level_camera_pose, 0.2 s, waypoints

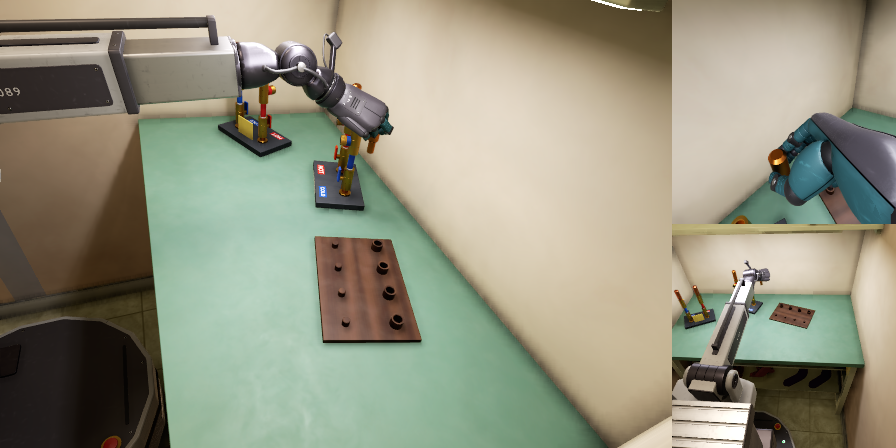R 140 338 752, 41 66 62, 83 0 -55, 19, tips 15 29 122, 23 62 123, 6 63 123, -8 29 65, -16 31 57. Base. Camera 605, 10 64 76, 99 -15 0
R535585438541566562583500445019t500500500i500500500m500500500r500500500l500500500 B500500500

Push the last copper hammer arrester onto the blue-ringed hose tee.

R533578451533567567590500456005t502517494i499492498m500492497r500499499l500499502
